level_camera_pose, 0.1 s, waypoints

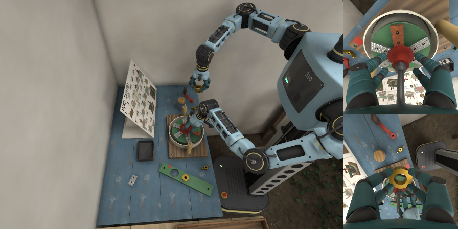R 168 739 765, 0 100 0, 96 0 -28, 29, tips 19 -23 129, 19 23 129, -19 22 130, -19 -23 130. L 122 860 584, -28 95 16, -50 0 -86, 56, tips 19 36 131, 19 -36 131, -19 -36 131, -19 36 131. Base. Camera 959, 2 79 61, 100 -2 0
R542685441500600500596500472029t500500500i500500500m500500500r500500500 L531715396472595516450500414056t500500500i500500500m500500500r500500500 B500500500

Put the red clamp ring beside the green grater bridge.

R542685441500600500596500472015t499518494i501468484m501469485r501533484 L531721396472595516450500414056i500499500
